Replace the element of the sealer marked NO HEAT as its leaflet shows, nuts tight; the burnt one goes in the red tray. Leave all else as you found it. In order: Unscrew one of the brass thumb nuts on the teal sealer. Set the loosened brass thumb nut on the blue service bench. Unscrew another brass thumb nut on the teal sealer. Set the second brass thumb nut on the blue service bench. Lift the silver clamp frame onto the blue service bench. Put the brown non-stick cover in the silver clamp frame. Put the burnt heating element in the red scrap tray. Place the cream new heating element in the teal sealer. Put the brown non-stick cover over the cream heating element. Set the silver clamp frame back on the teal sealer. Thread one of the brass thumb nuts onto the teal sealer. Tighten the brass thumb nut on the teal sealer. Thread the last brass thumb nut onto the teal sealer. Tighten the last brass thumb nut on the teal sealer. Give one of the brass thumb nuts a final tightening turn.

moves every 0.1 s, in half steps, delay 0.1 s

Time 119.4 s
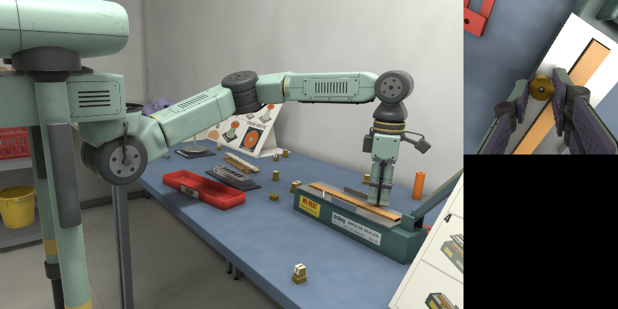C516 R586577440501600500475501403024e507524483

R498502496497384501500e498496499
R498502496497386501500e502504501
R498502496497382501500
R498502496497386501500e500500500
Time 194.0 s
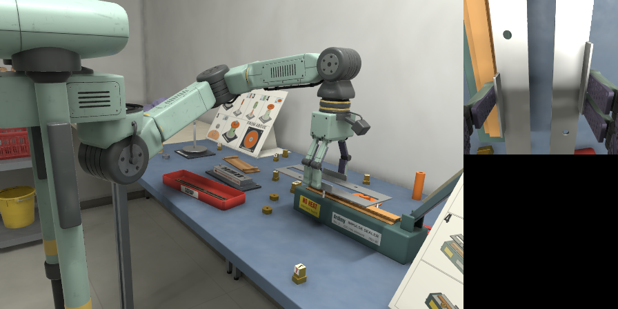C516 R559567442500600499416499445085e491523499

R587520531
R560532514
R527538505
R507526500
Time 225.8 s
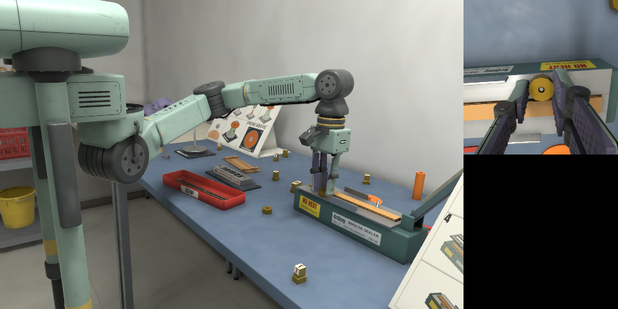C516 R558578454500600500471500596025e487533507

R498500499502616501500
R498500499502608501500
R500500500500570500500
hold
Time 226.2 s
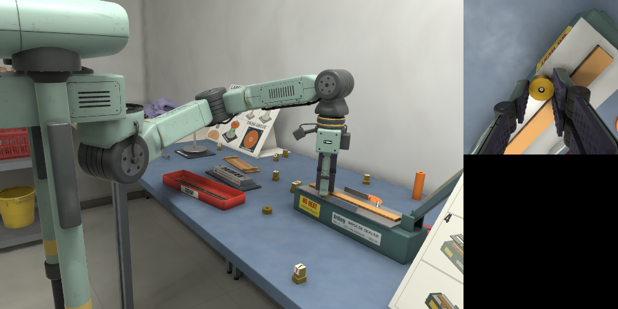C516 R558578454500600500541500591024e488538507

R500500500500504500500
hold
R500500500500500500511
hold
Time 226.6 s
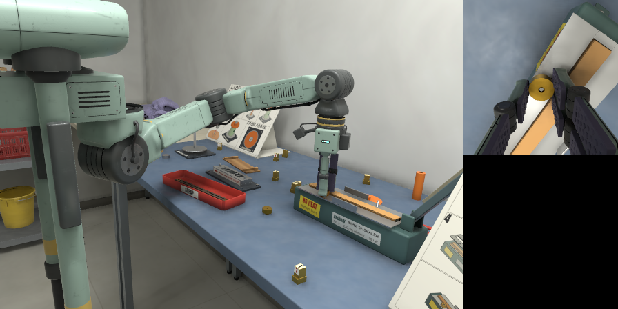C516 R558578454500600500543500590028e488538507

hold
hold
R500496500500498500500
R500476500500490500500
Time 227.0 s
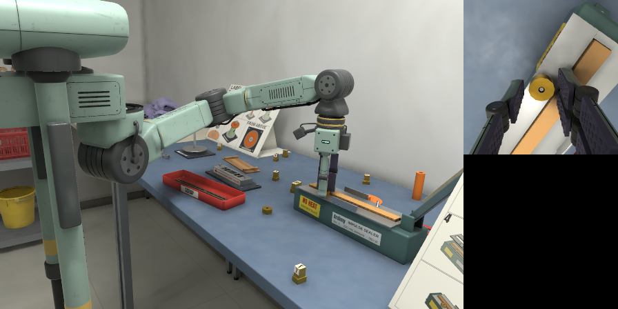C516 R558577454500600500541500591036e488537507

R497456501500476500500
R488450504500446500500
R475456510500416500503e472452503
R458476514500400500500
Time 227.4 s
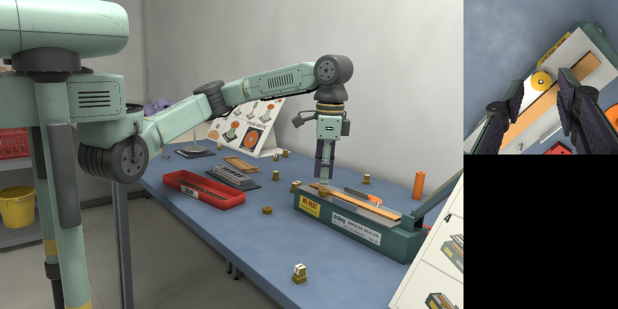C516 R556568455500600500504500600036e485529507

R446492518500394500500
R442500520499392502500
R442500520497390501500
R442500520500390500500
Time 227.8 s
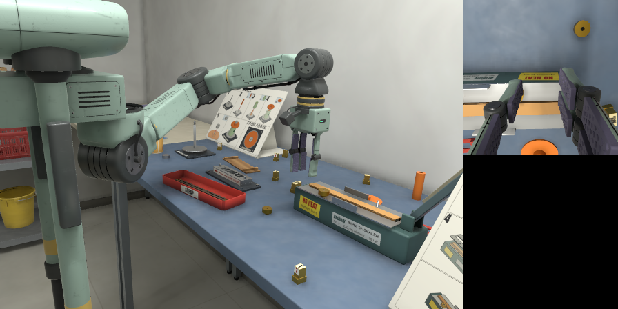C516 R543567459500600500430500571039e471522512

R442500520500392500500e435474513
R442502520499390502500e437488517
R448508519499392502500e449510520
R456524517500390500500e453508515
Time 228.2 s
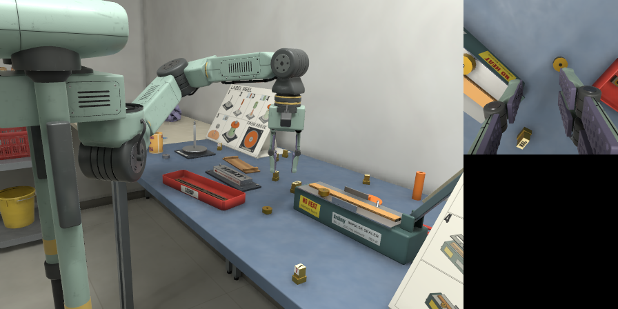C516 R531567464500600500400500498039e458519515

R465540514500392500500e464518515
R479556508499400502500e478518512
R491564504499410502500e493524512
R496554502500432500500e501534513
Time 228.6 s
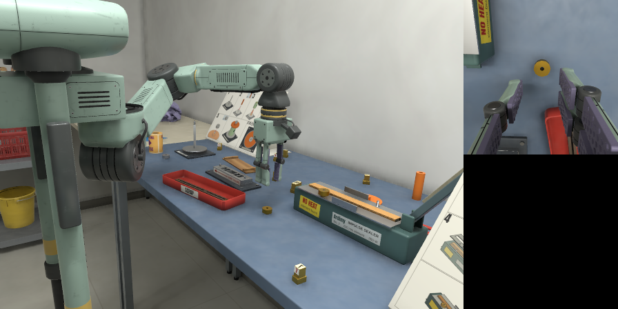C516 R526579466500600500428500430039e452523518

R498542499500454500500e504526509
R500522500500476500500
hold
hold
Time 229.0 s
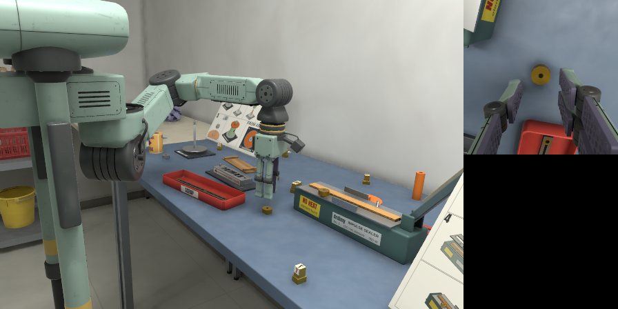C516 R526584466500600500446500416039e453526519

R500518500500502500497
R500536500
R498538499
R500532500
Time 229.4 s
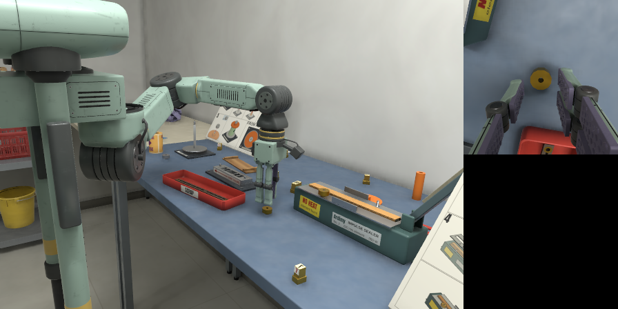C516 R526590466500600500445500417036e453529520

R500530500
R500526500
R497514501
hold
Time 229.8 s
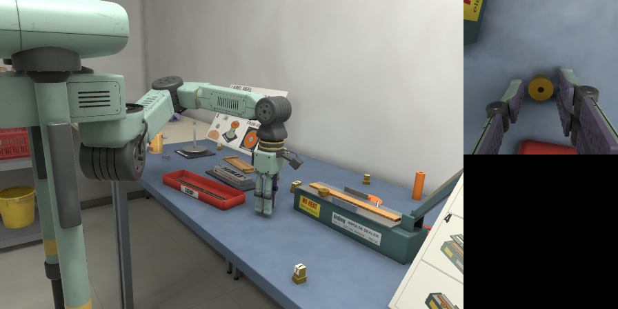C516 R525595466500600500445500417036e454531520

hold
R503500499500500500481
hold
R500500500
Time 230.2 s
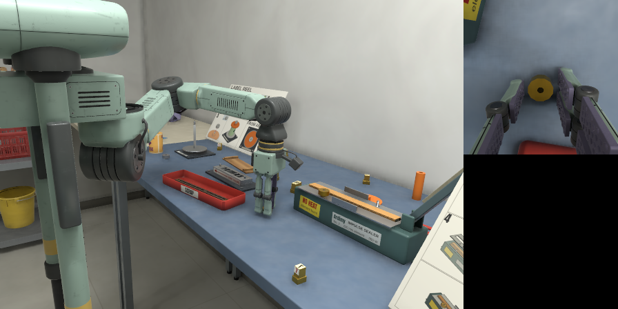C516 R526595466500600500445500417032e454531520

hold
hold
hold
hold
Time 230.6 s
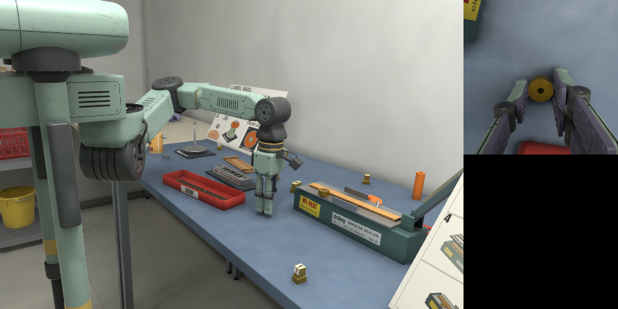C516 R525595466500600500445500417025e454531520

hold
hold
hold
R500476500
R500450500500496500500
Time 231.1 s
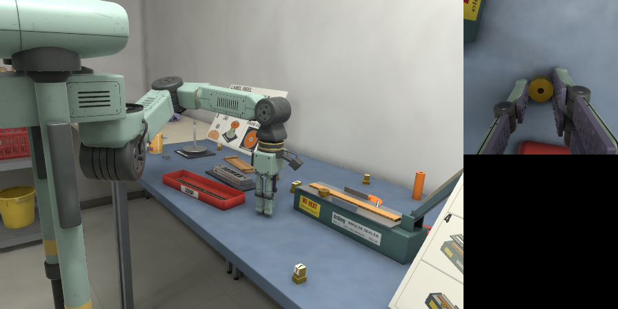C516 R525593466500600500445500417025e453530520

R500428500500482500500
R500418500500464500500
R509410496500444500500e506466487
R520414491500428500500e522470483
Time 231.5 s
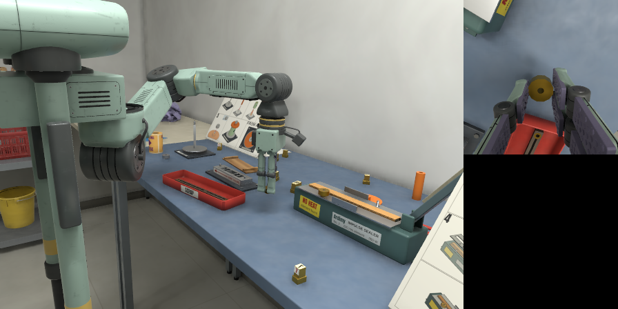C516 R526576465500600500468500405025e452522517

R548436481500412500500e552476478
R572464468500402500500e581490473
R586488462500402500500e592494466
R594498460500400500500e595504463
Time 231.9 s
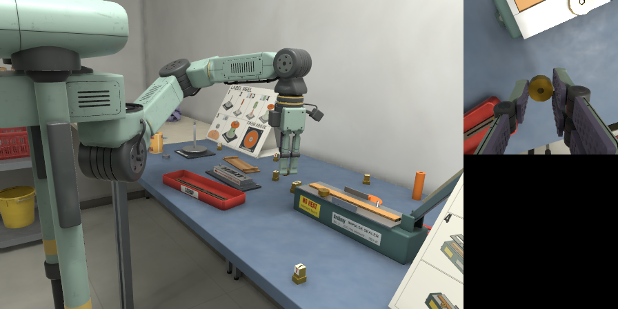C516 R540566459499600500537500407025e468519511

R593500462501402498500e587498456
R594502460501400498500e589508452
R594502460501402498500e583506448
R594504460501402498500e574494440
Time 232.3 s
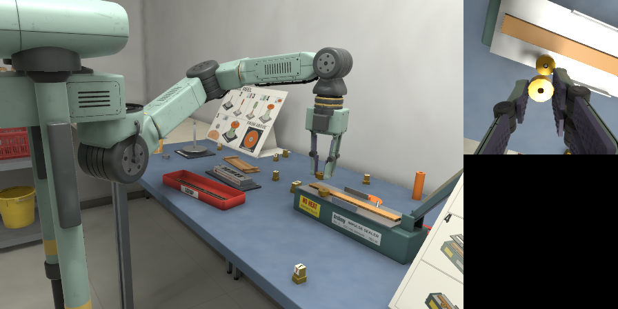C516 R560566451499600500590501457025e487520501

R594500460501402498500e567484431
R588500461502404497500e563490431
R584504465502410497500e557496432
R570508471499424497500
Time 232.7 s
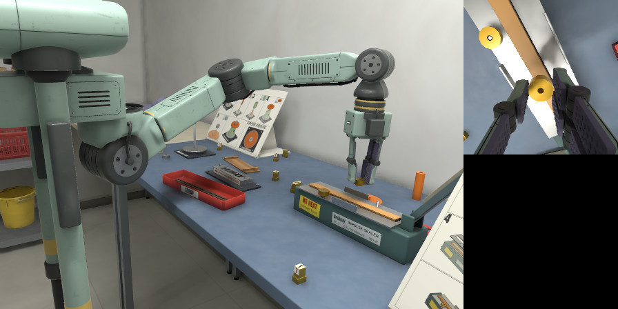C516 R580567442499600500597501526025e502518485

R544518483499444497500
R520528494501464498500
R507522500501482498500
hold
